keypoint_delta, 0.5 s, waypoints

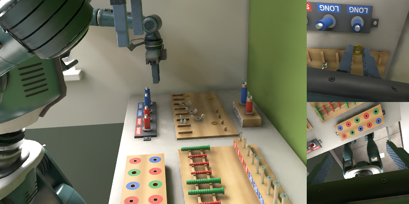R -50 104 650, 0 100 0, -18 0 -98, 110. L -15 371 1215, 1 100 0, 17 0 99, 20. Base. Camera 1333, -3 36 93, 100 7 0

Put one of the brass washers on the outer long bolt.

R500500500 L475505495496499479503499518
